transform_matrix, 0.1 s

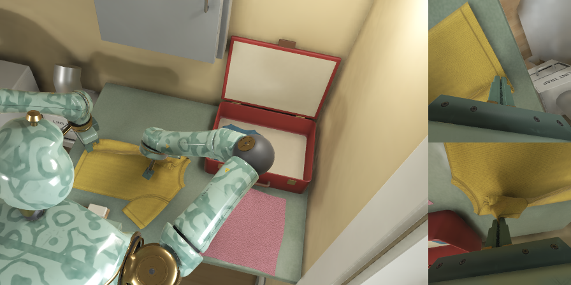R 519 -116 77, 49 4 -87, -9 100 -1, 3. L 488 141 22, -1 0 -100, 62 79 -1, 2. Base. Camera -136 -354 1114, 57 8 -81, 25 -96 8
right matrix: -0.868 -0.094 0.488 0.519 -0.085 0.996 0.041 -0.116 -0.489 -0.006 -0.872 0.077; gripper: 0.003
left matrix: -0.787 0.617 -0.010 0.488 0.617 0.787 -0.003 0.141 0.006 -0.008 -1.000 0.022; gripper: 0.002
base: 0.000 0.000 0.000

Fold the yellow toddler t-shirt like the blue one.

right matrix: -0.863 -0.094 0.497 0.507 -0.086 0.996 0.040 -0.117 -0.499 -0.009 -0.867 0.064; gripper: 0.002
left matrix: -0.787 0.617 -0.009 0.488 0.617 0.787 -0.002 0.141 0.006 -0.007 -1.000 0.022
